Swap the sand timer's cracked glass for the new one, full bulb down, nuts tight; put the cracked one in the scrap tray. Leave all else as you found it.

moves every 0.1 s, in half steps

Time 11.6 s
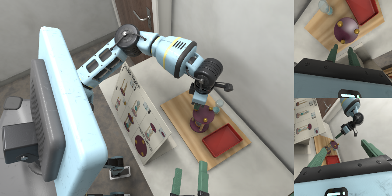C560 R519637268521514597555417500110e477667154 L538670333500600500463500407032e473615374

R544558575519504602500 L498504499e501506503
R544558577517502601500 Le502504501
R542560576514502595500
R541562573510502573500
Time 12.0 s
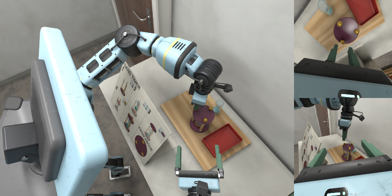C560 R529650285511514598597478492110e486673170 L538670332500600500463500407032e473615375

R542566571505502547500
R541566569502502522500
R539568568
R536574566
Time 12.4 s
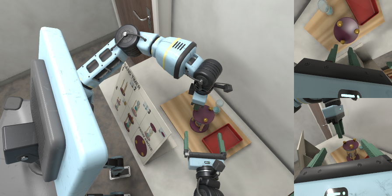C560 R538665300509514599600501491110e489680186 L538671332500600500463500407032e473615375

R531576561
R524574553
R517566541
R511548526
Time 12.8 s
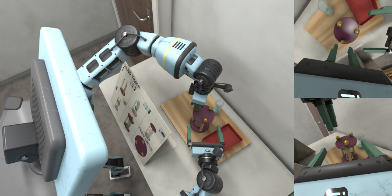C560 R543681313509514599600500491110e488686201 L538671333500600500463500407032e473615375

R504530513
R503514504
hold
hold
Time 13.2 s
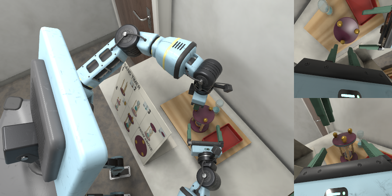C560 R544685314509514599600500491110e488688203 L538671332500600500463500407032e473615375

R502500510
R504502522500498500500
R507506542
R512508556
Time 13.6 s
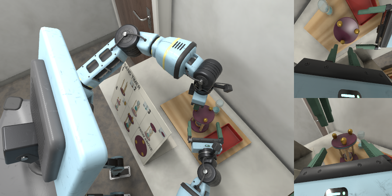C560 R545686319508514599600500492110e488687209 L538671332500600500463500407032e473615375

R510508555
R506506541
R503504529
R502502522
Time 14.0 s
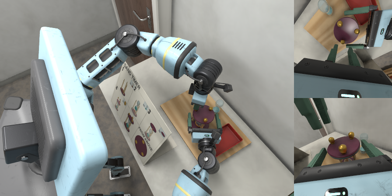C560 R546687329508514599600500492110e488685219 L538671333500600500463500407032e473615375

R501502512
hold
hold
R500500500
R500500500500500500474
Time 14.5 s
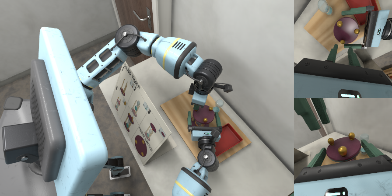C560 R547687330509514599600500491110e488685221 L538671332500600500463500407032e473615375

hold
hold
hold
hold
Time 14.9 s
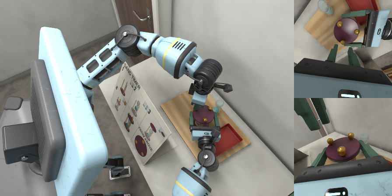C560 R547687331509514599600500491095e488685221 L538671332500600500463500407032e473615375

hold
L504512502
L506526501
L504540500
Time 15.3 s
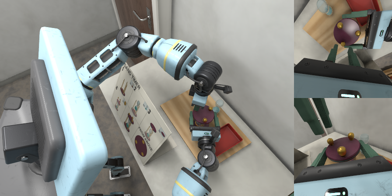C560 R547687331509514599600500491095e488685221 L538674333500600500463500407032e473617375

L503550499
L500546500
L500530500500492500478
L500514500500452500500e500492496
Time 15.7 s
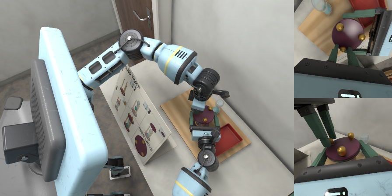C560 R547687331509514599600500491095e488685221 L539683333500600500470500405021e475621375

L500504500500406500500
L500500500502386501500
L500500500502382501500
L500500500500382500500e500482491
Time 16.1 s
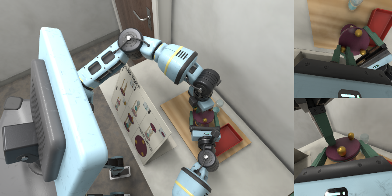C560 R547687330508514599600500491095e488685221 L539683333499600500552500414016e474618374

L500500500501384498490
L501500498503382499500
L501500498502382501500e499482488
L501500498500382500500
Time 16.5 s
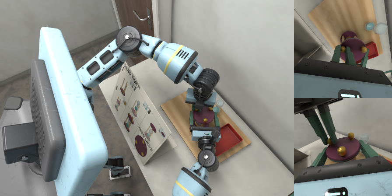C560 R547687330509514599600501491095e488685221 L539683333500600500599500487016e474614372

L501500498501382498500
L500500500503384499500e498480487
L503500499502384501500
L503500499500382500500e498476483
